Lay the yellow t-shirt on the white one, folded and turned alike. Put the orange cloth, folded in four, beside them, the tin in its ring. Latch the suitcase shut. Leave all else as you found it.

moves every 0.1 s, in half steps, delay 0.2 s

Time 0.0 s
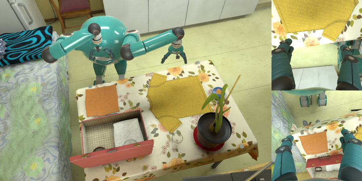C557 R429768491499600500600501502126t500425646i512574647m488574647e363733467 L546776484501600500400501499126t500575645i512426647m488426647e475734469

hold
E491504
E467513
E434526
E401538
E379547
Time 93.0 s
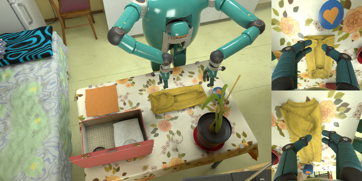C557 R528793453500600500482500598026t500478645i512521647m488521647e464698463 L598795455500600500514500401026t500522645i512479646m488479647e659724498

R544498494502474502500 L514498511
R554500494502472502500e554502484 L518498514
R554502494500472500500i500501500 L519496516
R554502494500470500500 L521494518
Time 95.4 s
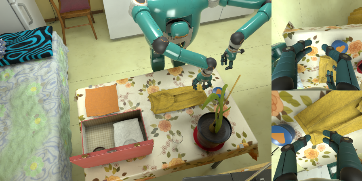C557 R588803450495600500401495511032t500475646i512524647m488524647e524717463 L632787483500600500514500401026t500522645i512479646m488479647e684709533

R516522501500472500500 L519496516
R510524500500472502500 L518494514
R506524499500474502500 L516496513
R504514501500484500500
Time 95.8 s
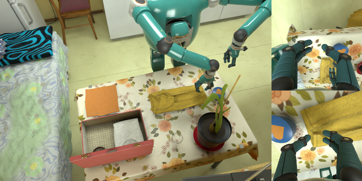C557 R592808450494600499401494489032t500475646i512524647m488524647e528722466 L636786487500600500514500401026t500522645i512479646m488479647e686706539

hold
R500500500 L500500500
R500500500500500500500
R500500500
R500502500
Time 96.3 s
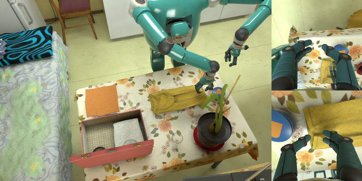C557 R593810451494600499402494481032t500475646i512524647m488524647e529723467 L637786488499600500514500401026t500522645i512479646m488479647e686706541

R498510500
R498518500
R498522498
R498522498
R498516500
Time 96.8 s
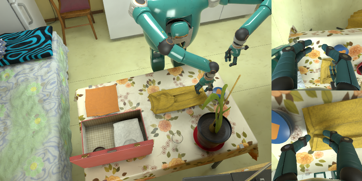C557 R592814450494600499402494481032t500475646i512524647m488524647e530725467 L637786488500600500514500401026t500522645i512479646m488479647e686706541

R500508500
R500506498
R500506500
R500508500
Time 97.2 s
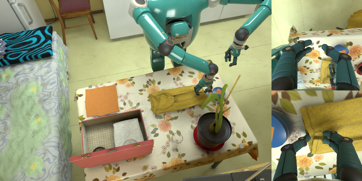C557 R592816450494600499402494481032t500475646i512524647m488524647e530727468 L637786488499600500514500401026t500522645i512479646m488479647e686706541

R500508500
hold
hold
R500504502
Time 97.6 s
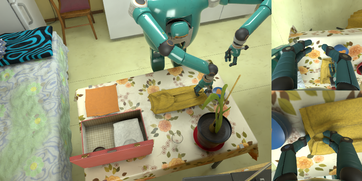C557 R592817450494600498402494481031t500475645i512524647m488524647e530728468 L637786488499600500514500401026t500522645i512479646m488479647e686706541

R500506502
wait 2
R496506499t500504500i500495500m500495500
R494506499
R494506499i500495500m500495500
R494504501t500504501i500495500m500495500
R492504500i500495500
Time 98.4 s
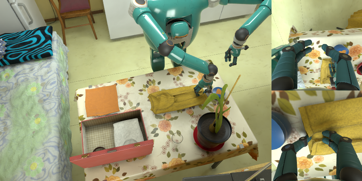C557 R592817450494600499402494481025t500479645i512520647m488521646e530728468 L637786488499600500514500401026t500522645i512479646m488479647e686706541

R492506499t500504500i500495500m500496500
R492506499t500505500i500495500m500496500
R492506499t500505500i500495500m500496500
R494504499i500495500m500496501
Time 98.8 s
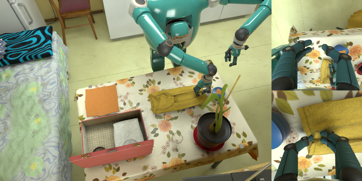C557 R591817450494600499402494481016t500483645i512515647m488516646e528728467 L637786488499600500514500401026t500522645i512479646m488479647e686706541

R494504499t500504501i500495500m500497501
R494506499t500504501i500494500m500496501
R494506499t500505500i500494500m500496500
R494506499t500506499i500494499m500495500
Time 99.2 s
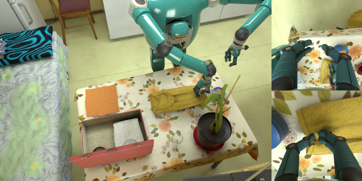C557 R589817450494600499402494481006t500488646i512510647m488512646e527727467 L637786488499600500514500401026t500522645i512479646m488479647e686706541

Rt500506499i500494499m500495500
Rt500504499i500493499
Rt500506498i500495498m500497499
Rt500518491i500485493m500487494
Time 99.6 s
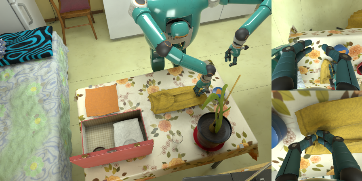C557 R589817450494600499402494481000t500491646i512506648m488508647e527727466 L637786488500600500514500401026t500522645i512479646m488479647e686706541

Rt500528483i500478487m500479489
Rt500531480i500475485m500477488
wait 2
Rt500529481
R498496500500500498500
R496480499501500492500i500476486
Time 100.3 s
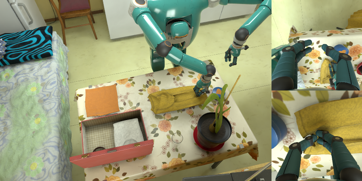C557 R589817449494600499402494481000t500493645i512505647m488506646e527727466 L637786488499600500514500401026t500522645i512479646m488479647e686706541

R494468499502500488500
R490462498503500486500
R488462498503500486500
R485464495504500489500
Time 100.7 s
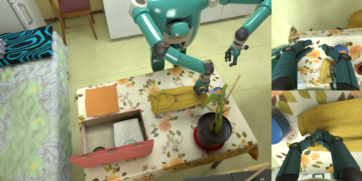C557 R587811449502600500402502481000t500493645i512505647m488506646e520723462 L637786487499600500514500401026t500522645i512479646m488479647e686706541

R482466497504500489500
R478466496502500488500
R474466495502500488500
R472466495505500487500
